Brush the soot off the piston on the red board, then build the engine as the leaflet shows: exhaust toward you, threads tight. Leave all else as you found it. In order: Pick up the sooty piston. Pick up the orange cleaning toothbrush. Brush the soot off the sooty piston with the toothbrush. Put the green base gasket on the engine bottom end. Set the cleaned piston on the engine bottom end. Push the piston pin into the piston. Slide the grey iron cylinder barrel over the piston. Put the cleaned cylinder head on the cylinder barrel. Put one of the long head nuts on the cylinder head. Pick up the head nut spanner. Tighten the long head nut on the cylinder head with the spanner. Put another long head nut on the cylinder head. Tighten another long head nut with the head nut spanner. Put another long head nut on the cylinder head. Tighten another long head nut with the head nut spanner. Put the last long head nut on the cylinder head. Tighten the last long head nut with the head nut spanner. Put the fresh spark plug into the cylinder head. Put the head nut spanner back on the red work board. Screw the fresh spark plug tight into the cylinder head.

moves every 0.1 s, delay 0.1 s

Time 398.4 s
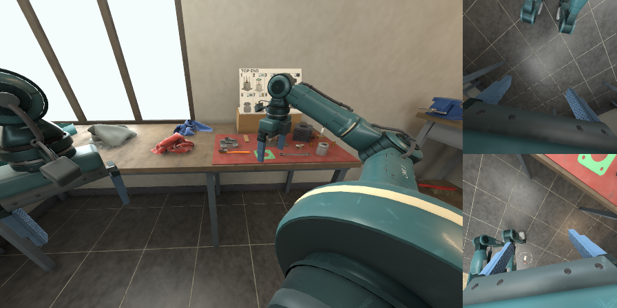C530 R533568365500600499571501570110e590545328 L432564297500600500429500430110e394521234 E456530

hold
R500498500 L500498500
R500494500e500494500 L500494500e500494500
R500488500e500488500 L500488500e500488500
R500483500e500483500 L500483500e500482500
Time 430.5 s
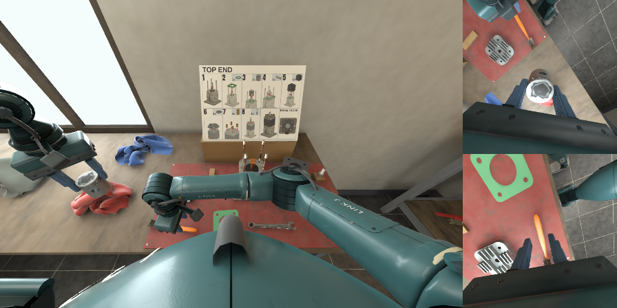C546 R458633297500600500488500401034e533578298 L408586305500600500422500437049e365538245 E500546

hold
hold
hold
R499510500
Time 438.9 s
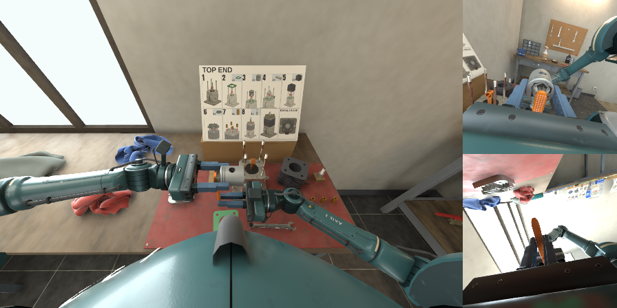C546 R489608305400499500500499400013e600600256 L498579306600500500500500400049e378559274 E500546

R501491496
R501489499
R501488502
R501491505
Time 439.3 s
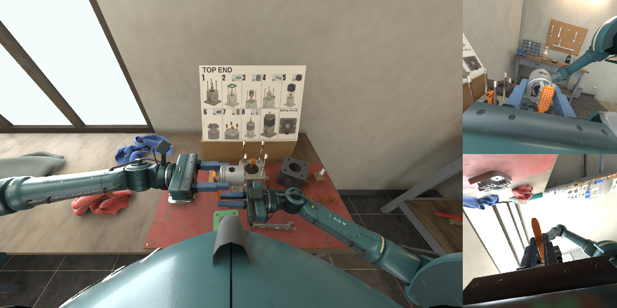C546 R489604304400500500500500400013e601599256 L498579306600500500500500400049e378559274 E500546

R501494507500500502500
R501498509
R501501509
R501505507
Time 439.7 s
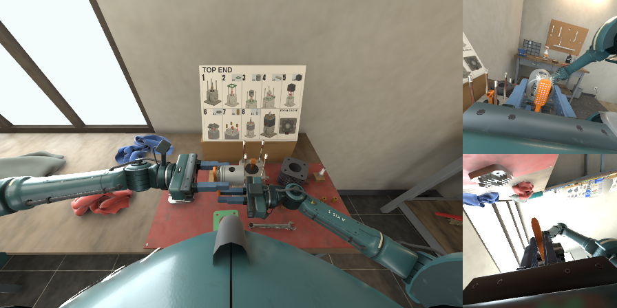C546 R489603307400499500500500400013e601598258 L498579306600500501501500400049e378559274 E500546

R501509504
R501511501
R501510498
R501508496
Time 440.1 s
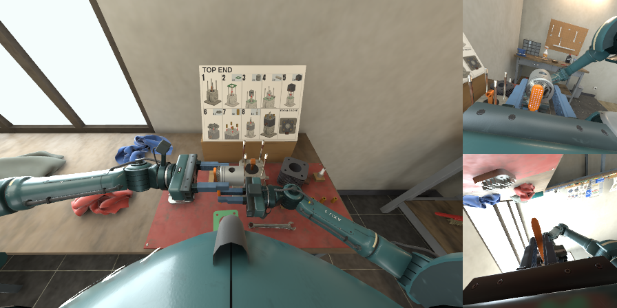C546 R489606308400498500500500400013e599600257 L498579306600500500500500400049e378559274 E500546

R501505493
R501501492
R501497492
R500494494
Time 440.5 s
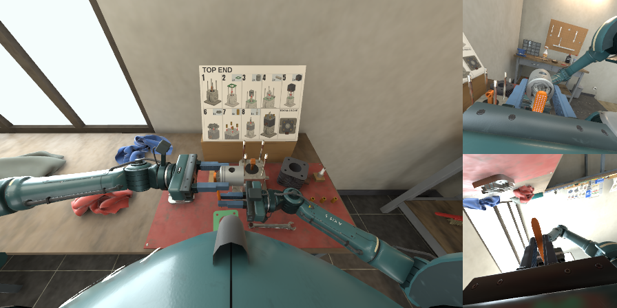C546 R489608305400499500500499400013e599600255 L498579306600500500500500400049e378559274 E500546

R500491496
R501489499
R501489502
R501491505
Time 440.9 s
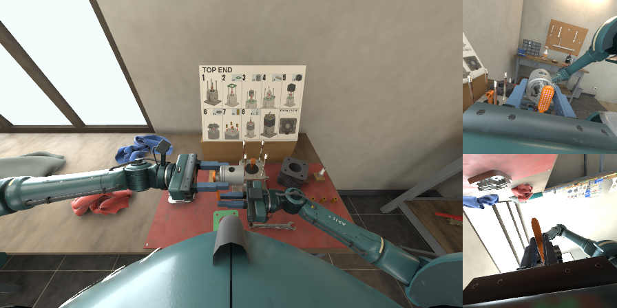C546 R489605304400499500500499400013e601599255 L498579306600500500500500400049e378558274 E500546

R500494507
R501498508
R501501508
R501505507
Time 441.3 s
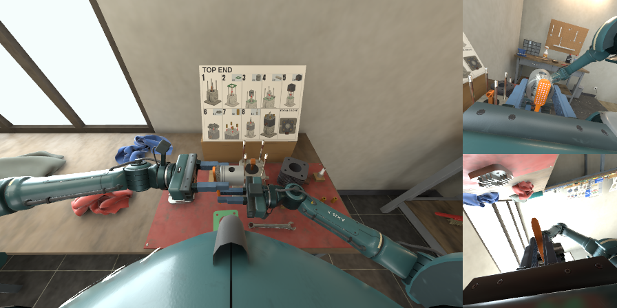C546 R489603307400499500500500400013e601599257 L498579306600500501501500400049e378558274 E500546

R501508504
R501511501
R501510498
R501508495500500501500
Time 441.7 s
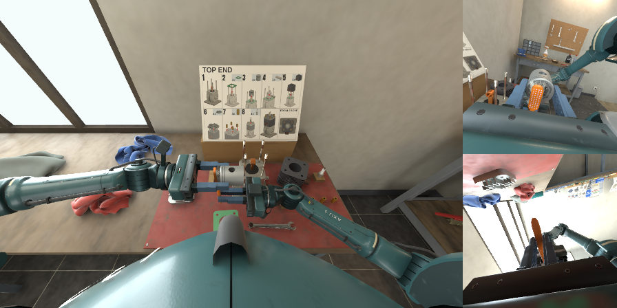C546 R489606308400498500500500400013e599600257 L497579306600500500500500400049e378559274 E500546

R501505493
R501501492
R500497492
R500493494
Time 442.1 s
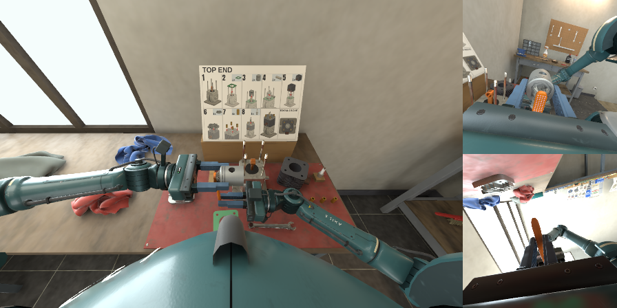C546 R489608305400498500500499400013e599601255 L497579306600500500500500400049e378558274 E500546

R500491496
R501489499
R501490502
R501491505
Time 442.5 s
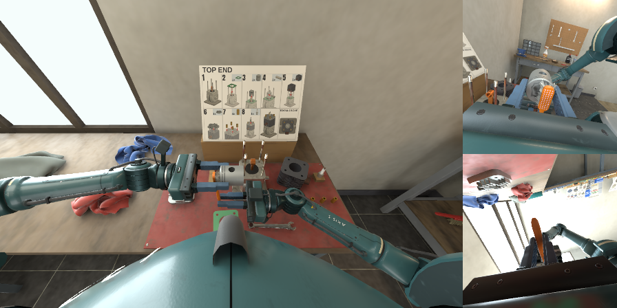C546 R489604304400499500500500400013e601600255 L497579306600500500500500400049e378558274 E500546

R500494507
R501497508
R501502508
R501506507
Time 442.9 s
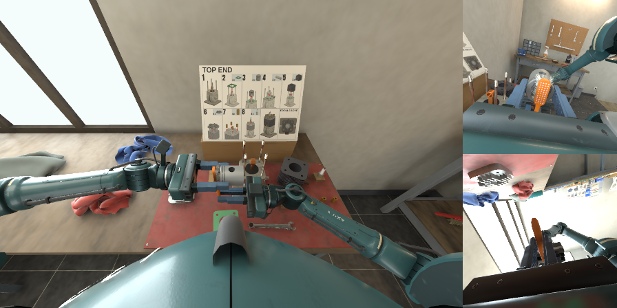C546 R489603307400498500500500400013e600599257 L497579306600500501501500400049e378558274 E500546

R501509504
R501510501
R501510498500500501500
R501508495
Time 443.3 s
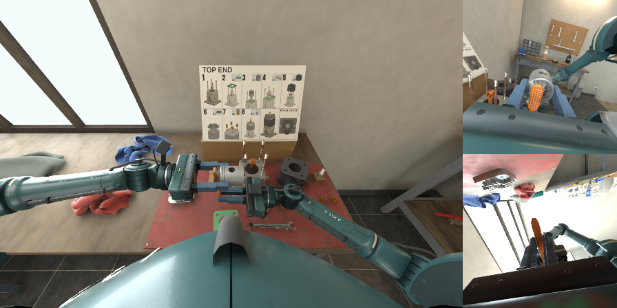C546 R489606308400498500500500400013e599600257 L497579306600500500500500400049e378558274 E500546

R501505493
R501501492
R500497492
R500493493
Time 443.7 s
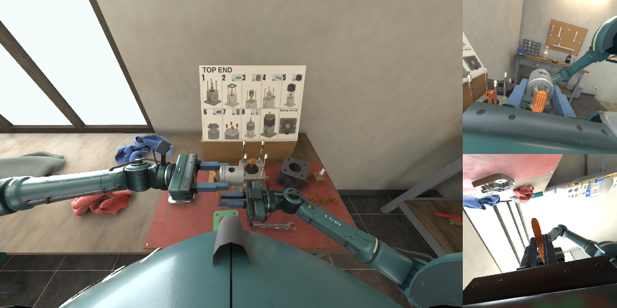C546 R489608305400498500500499400013e599601255 L497579306600500500500500400049e378558274 E500546

R500491496
R501489499
R501489502
R501491505e502496506
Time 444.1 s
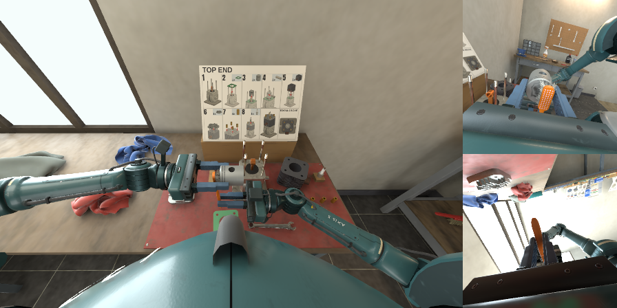C546 R489604304400498500500500400013e600600255 L497579306600500500500500400049e378558274 E500546

R500494507e500498507
R501498508
R501502508
R501506507
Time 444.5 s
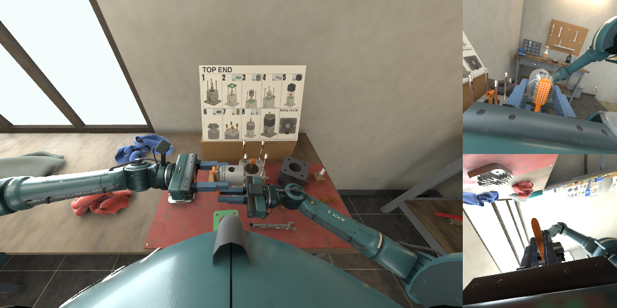C546 R489603307400498499501500400013e601599257 L497579307600500501501500400049e378558274 E500546

R501509504
R501510500
R501510498
R500508495
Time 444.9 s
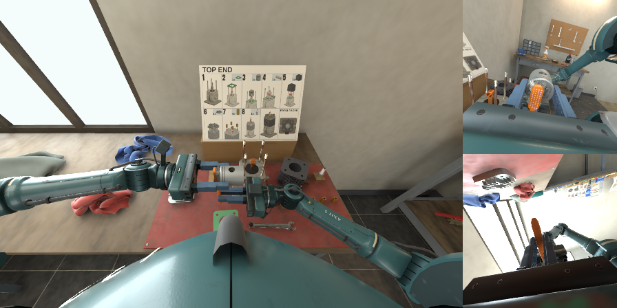C546 R489606308400498500500500400013e599600257 L497579306600500500500500400049e378558274 E500546

R500505493500500501500
R500501492
R501498492
hold
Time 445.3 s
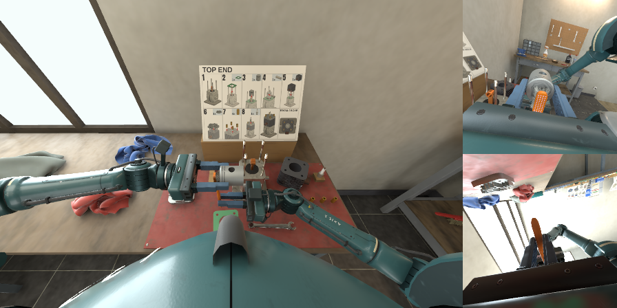C546 R489608305400497500500500400013e599601255 L497579306600500500500500400049e378558274 E500546

hold
R500499500
hold
R500498499
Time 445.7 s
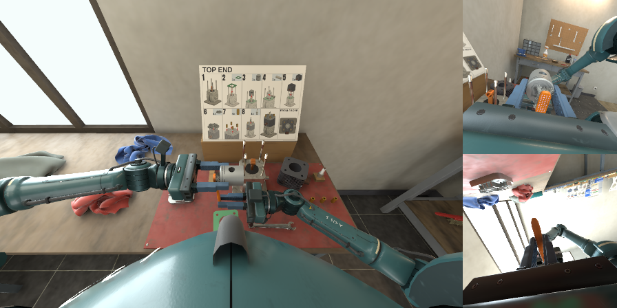C546 R489607305400497500500500400013e599601255 L497579306600500500500500400049e378558274 E500546

R500495498
R501492498500500501500
R501490500
R501490502
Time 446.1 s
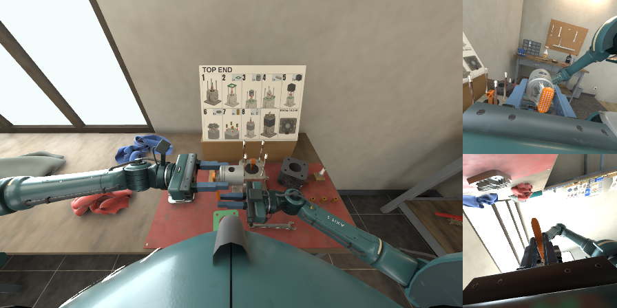C546 R489605304400497500500499400013e600600255 L497579306600500500500500400049e378558274 E500546

R501491505
R501494507500500502500
R501498508
R501502508
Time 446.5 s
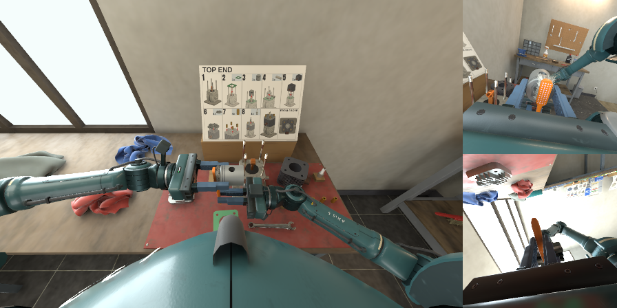C546 R489602306400497499501500400013e600599257 L498579307600500501501500400049e378558274 E500546

R501506507
R501509505
R501510501
R501510498
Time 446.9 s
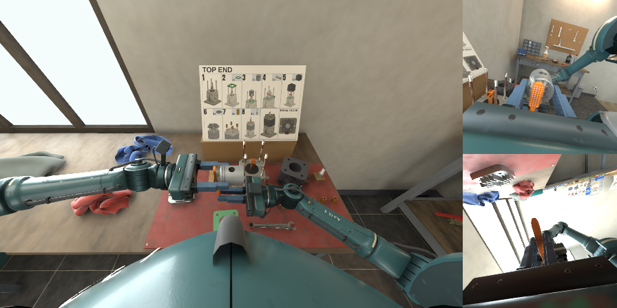C546 R488605308400496500500500400013e598600257 L497579306600500500500500400049e378558274 E500546

R501508495
R501506493
R501502492
R501498492
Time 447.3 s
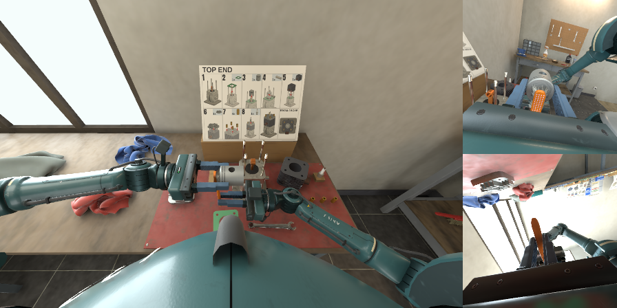C546 R488608306400496500500499400013e598601255 L497579306600500500500500400049e378558274 E500546

R501493494
R501490496
R500489499
R500489502
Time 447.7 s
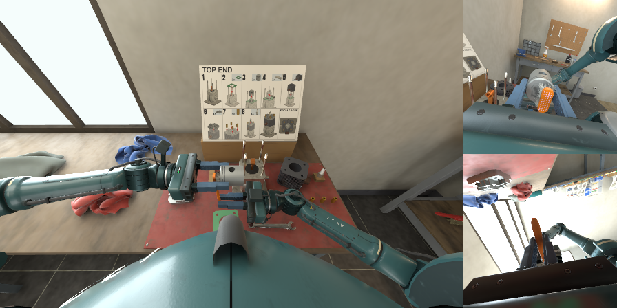C546 R489605304400497499501499400013e600600254 L497579306600500500500500400049e378558274 E500546

R501491505
R501494507
R501498508
R501502508500500502500
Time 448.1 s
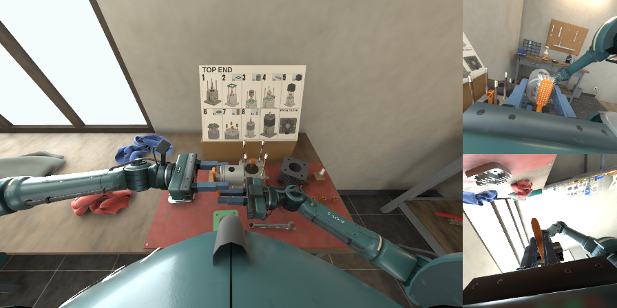C546 R488602306400496499501500400013e600600256 L497579307600500501501500400049e378558274 E500546

R501506507
R501509505
R501510501
R501510498
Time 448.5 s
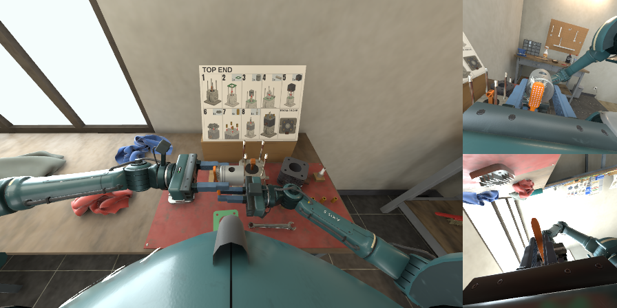C546 R488605308400495499501500400013e598601257 L498579306600500500500500400049e378558274 E500546

R501508495
R501506493
R501502491
R501498492
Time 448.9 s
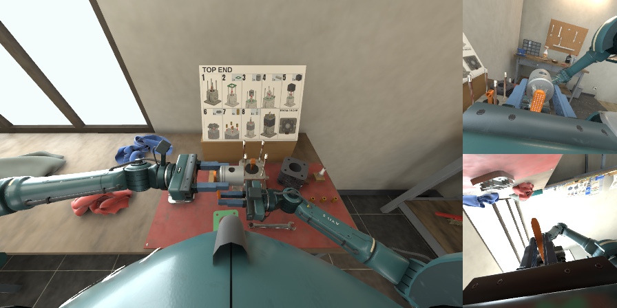C546 R489608306400495500500500400013e597602255 L497579306600500500500500400049e378558274 E500546

R501493494
R501490496
R501489499
R500489501
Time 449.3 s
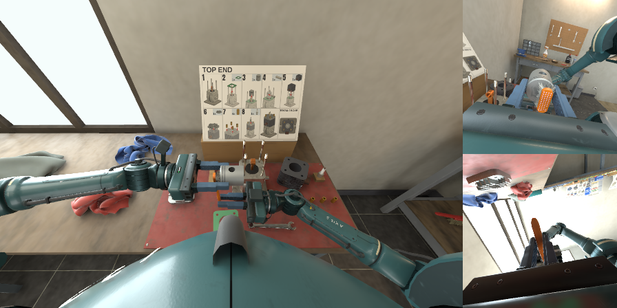C546 R489605304400496499501500400013e599601254 L498579306600500500500500400049e378558274 E500546

R500491505
R501494507
R501498508
R501502508
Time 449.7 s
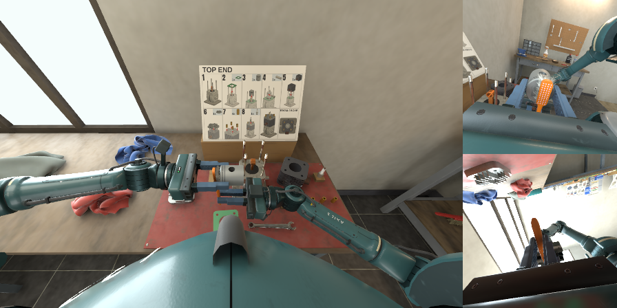C546 R489602306400496499501500400013e600600256 L497579307600500501501500400049e378558274 E500546

R501506507
R501508504
R501510501
R501510498
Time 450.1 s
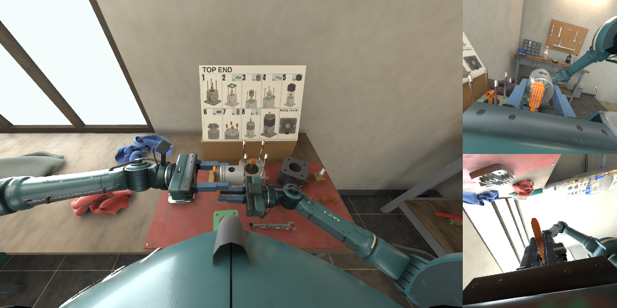C546 R488605308400495499501500400013e598601257 L497579306600500500500500400049e378558274 E500546

R501508495
R501505493
R501501492
R501498492
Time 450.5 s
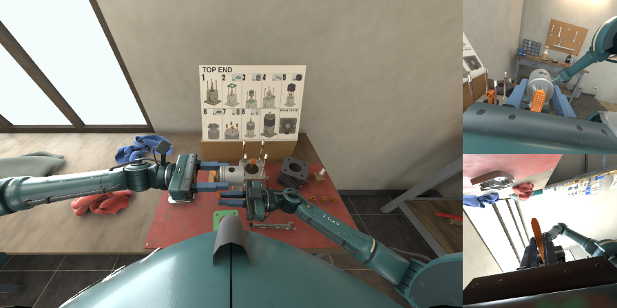C546 R489608306400495500500500400013e597602255 L497579306600500500500500400049e378558274 E500546

R501494494
R500491495
R500489499
R500489502
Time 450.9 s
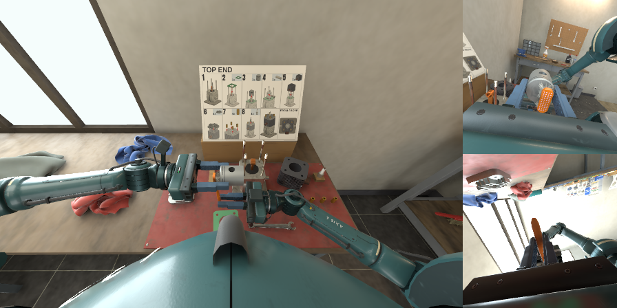C546 R489605304400495499501500400013e599601254 L497579306600500500500500400049e378558274 E500546

R501491505
R501494507
R501498508e499499505
R501502508e497500504
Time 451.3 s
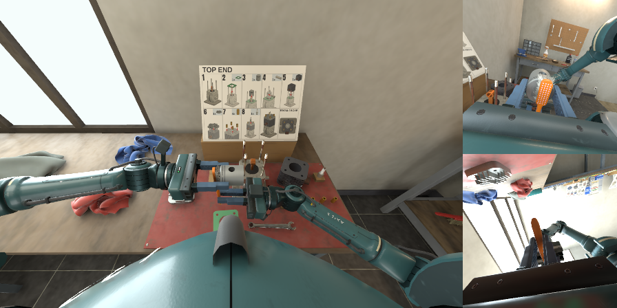C546 R489602306400495499501500400013e599600256 L497579307600500501501500400049e378558274 E500546

R501506506e496502501
R501509504e495504498
R501510501e496504496
R501510498e497504495
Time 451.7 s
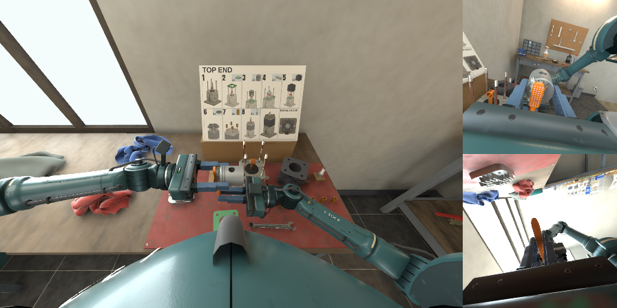C546 R488605308400495499501500400013e598601257 L497579306600500500500500400049e378559274 E500546

R501509495500500501500e499503494
R501506493
R501501492
R501497492
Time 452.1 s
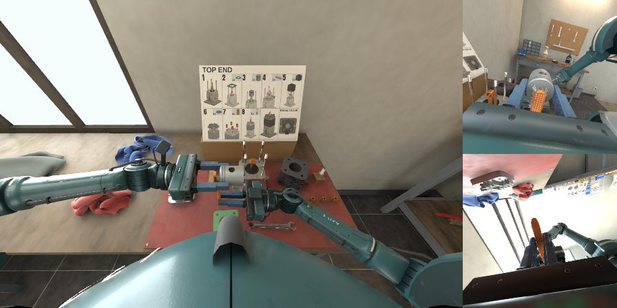C546 R489608306400495500500500400013e598602255 L497579306600500500500500400049e378558274 E500546

R501493494
R500490496
R500489499
R501489502
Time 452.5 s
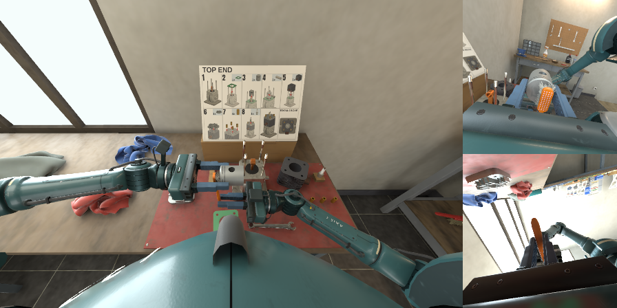C546 R489605304400495499501500400013e599601254 L497579306600500500500500400049e378558274 E500546

R501491505
R501494507
R501499508
R501502508
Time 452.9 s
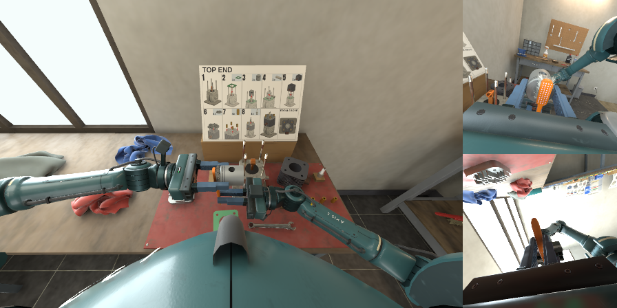C546 R489602306400495499501500400013e600600256 L497579307600500501501500400049e378558274 E500546

R501506507
R501508504
R501510501
R501510498
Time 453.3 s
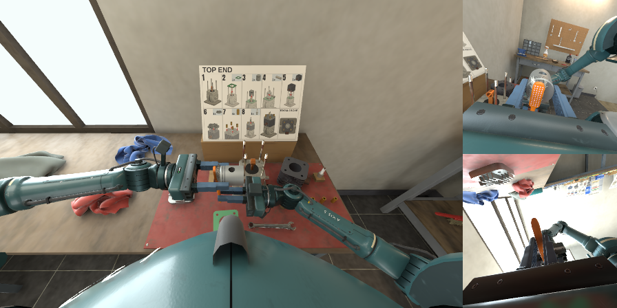C546 R488605308400495499501500400013e598601257 L497579306600500500500500400049e378558274 E500546

R501509495
R501506493500500501500
R501501492
R501497492
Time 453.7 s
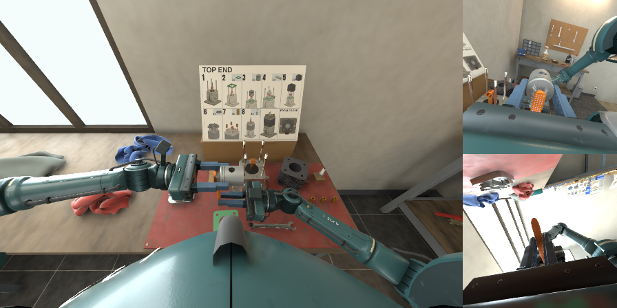C546 R489608306400495500500500400013e597602255 L497579306600500500500500400049e378558274 E500546

hold
hold
hold
R500495498
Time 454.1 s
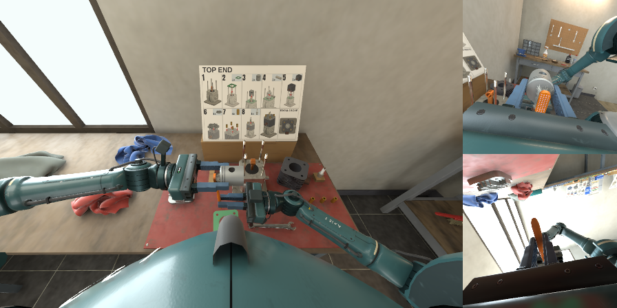C546 R489607305400495500500500400013e598601254 L498579306600500500500500400049e378558274 E500546

R500491497
R501489499
R501489502
R501491505500500502500
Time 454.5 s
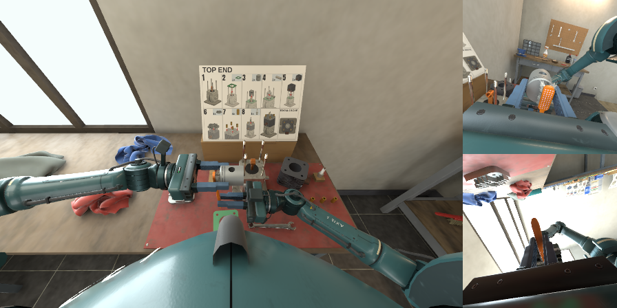C546 R489604304400495499501500400013e599601254 L497579306600500500500500400049e378558274 E500546

R501494507
R501498508
R501501508
R501505507
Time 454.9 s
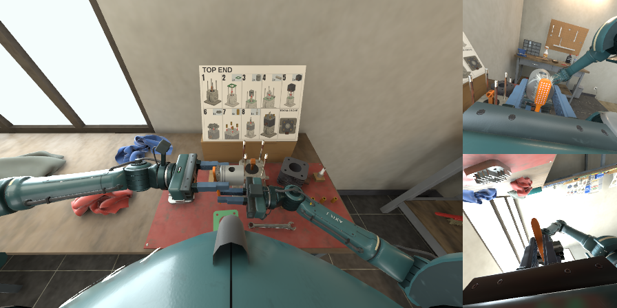C546 R489603307400494499501500400013e599600256 L498579307600500501501500400049e378558274 E500546

R501508505
R501511502
R501511498
R501508495
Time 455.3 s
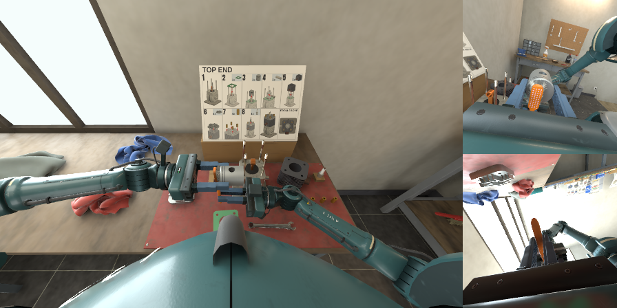C546 R489606308400494500500500400013e597602256 L497579306600500500500500400049e378558274 E500546

R501504493
R501501492
R501497492
R500493493
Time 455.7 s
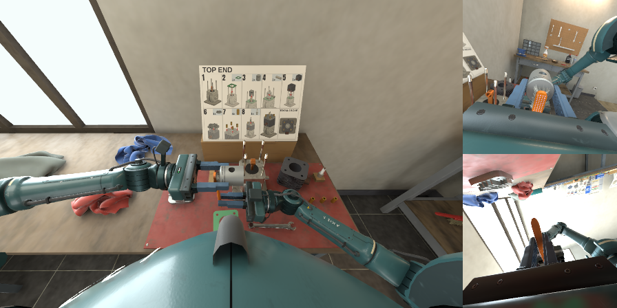C546 R489608305400494500500499400013e597602254 L497579306600500500500500400049e378558274 E500546

R500490495
R500489499
R501490502
R501492505
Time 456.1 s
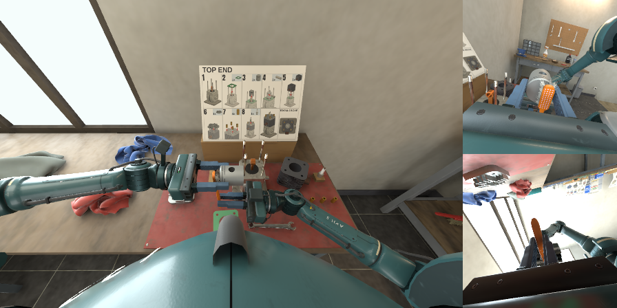C546 R489604304400494499501500400013e599601254 L497579306600500500500500400049e378558274 E500546

R501494507
R501498508
R501502508
R501506507
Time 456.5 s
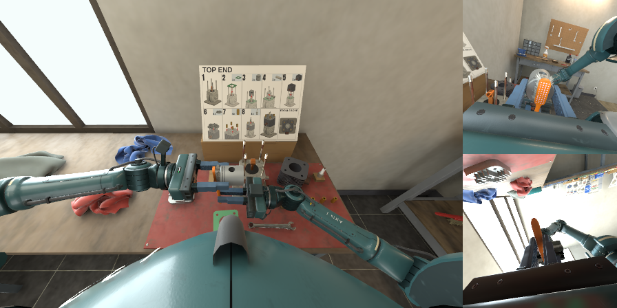C546 R489603307400494499501500400013e599600256 L497579306600500500500500400049e378558274 E500546

R501508505
R501510501
R501510498
R501508495500500501500
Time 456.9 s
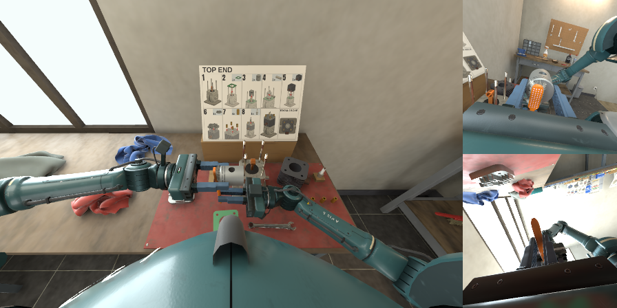C546 R489606308400494500500500400013e597602256 L497579306600500500500500400049e378558274 E500546

R500505493
R500501492
R500497492
R501493494
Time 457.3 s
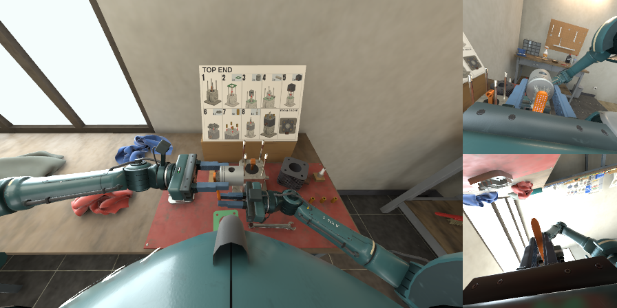C546 R489608305400493500500500400013e597602254 L497579306600500500500500400049e378558274 E500546

R501490496
R501489499
R500490502
R500491505
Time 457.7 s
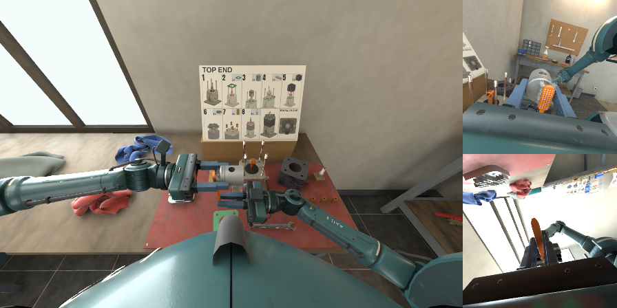C546 R489604304400494499501500400013e599601253 L497579306600500500500500400049e378558274 E500546

R500494507
R501498508
R501502508
R501506506
